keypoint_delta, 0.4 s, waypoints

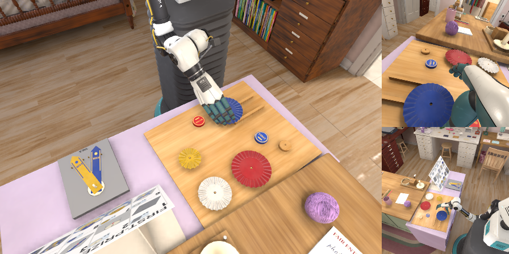R 95 620 500, 40 91 9, 38 -8 -92, 96, tips 15 -26 115, 21 120 115, 4 120 116, -12 121 113, -29 117 92. Base. Camera 693, -2 84 55, 100 2 0

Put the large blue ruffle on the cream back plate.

R508505510498498505510498511t500499500i500500500m500500500r500501499l500500500 B500500500
